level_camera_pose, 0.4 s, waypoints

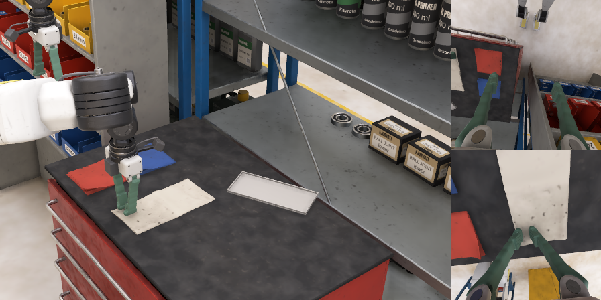R -224 1027 1372, 0 100 0, 62 0 -78, 15. L -453 816 1645, 0 100 0, -60 0 80, 124. Camera 1043, 1 53 85, 100 -2 0
R444757593500600500562500422015 L387704661500600500440500580124

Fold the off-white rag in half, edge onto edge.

R444758593500600500562500422008
